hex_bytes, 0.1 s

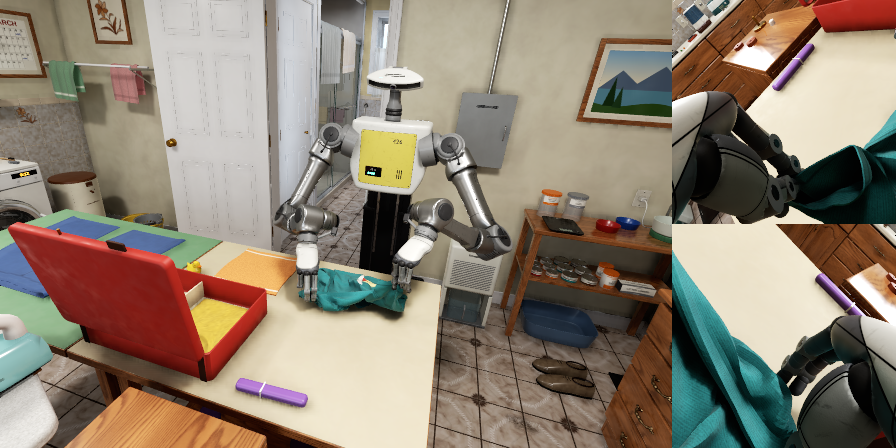R -51 632 921, 0 100 -1, 2 -1 -100, 60, tips 12 13 134, 25 89 135, 7 89 135, -11 43 71. L 207 544 835, -5 100 -7, 65 9 75, 0, tips 19 -54 131, 29 -60 137, 5 -42 130, -11 -51 131. Base. Camera 1497, 2 40 92, 100 -4 0

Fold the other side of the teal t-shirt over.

8018017ED8008008006D6800800800800800800800800800800800800800800800800800800FF3800800800800800800800800800800800800800800800
